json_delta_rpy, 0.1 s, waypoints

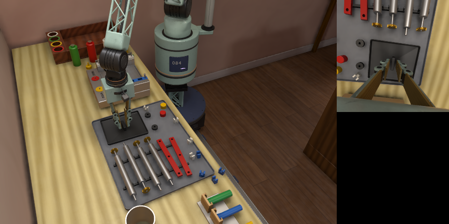R 750 -349 43, 0 0 -100, 28 -96 0, 26. Base. Camera 1701 -249 980, -73 8 -68, 11 99 0

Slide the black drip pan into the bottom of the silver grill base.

{"arm": {"position": {"x": 0.6, "y": 0.4, "z": -3.3}, "rotation": {"roll": -0.1, "pitch": -0.1, "yaw": 0.0}}, "base": {"forward": 0.2, "left": 0.1, "turn_left": 0.0}}
